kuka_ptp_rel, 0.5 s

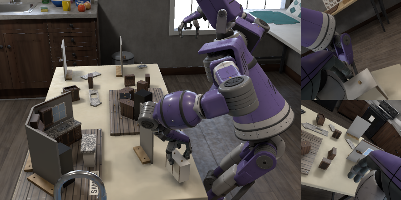R joints 138 108 -83 122 96 -82 5, 346 -426 287, 0 0 -100, 99 17 0, 63, tips 15 7 124, 23 86 125, 6 85 125, -10 40 66. L joints 96 118 -96 122 114 -91 -132, 133 420 89, 0 0 -100, 67 75 0, 35, tips 15 -22 124, 24 -71 126, 6 -72 125, -10 -42 56. Torso joints 440. Base. Camera -148 1413 831, 33 -83 -44, -93 -37 1

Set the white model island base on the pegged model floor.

R: PTP_REL {A1 0.03, A2 0.07, A3 0.01, A4 -0.02, A5 0.04, A6 -0.02, A7 -0.08}
R: GRIP(63.5)
L: PTP_REL {A1 0.11, A2 1.02, A3 2.90, A4 1.30, A5 1.46, A6 -2.31, A7 1.14}
L: GRIP(20.1)
L: SET_ring({ring_x 0.0, ring_y -0.9, ring_z -0.4})
